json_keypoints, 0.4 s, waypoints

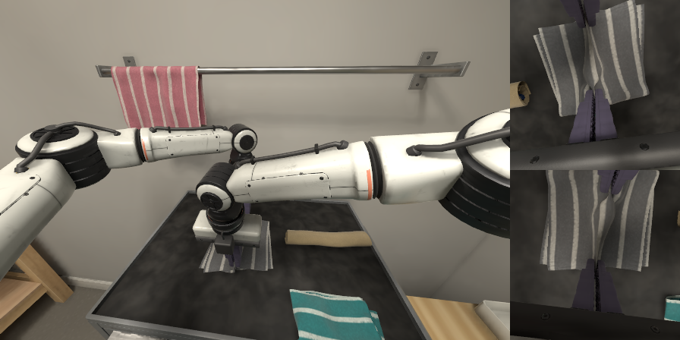R 410 144 995, 18 3 -98, 14 -99 0, 4. L 530 157 1018, 0 0 -100, -15 99 0, 3. Base. Head 15 28. Camera 158 24 1400, 85 23 -47, 26 -97 0
{"right": {"points": [389.4, 140.0, 1112.8, 408.7, 155.4, 994.8, 412.1, 131.7, 994.7]}, "left": {"points": [530.4, 157.2, 1137.7, 528.3, 168.7, 1017.8, 531.8, 146.0, 1017.7]}, "base": [0.0, 0.0, 0.000], "head": [0.263, 0.488]}

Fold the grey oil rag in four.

{"right": {"points": [389.4, 139.8, 1128.5, 408.8, 155.0, 1010.4, 412.2, 131.3, 1010.4]}, "left": {"points": [530.4, 157.2, 1152.8, 528.3, 169.1, 1032.8, 531.8, 145.7, 1032.8]}, "base": [-0.1, 0.0, 0.000]}
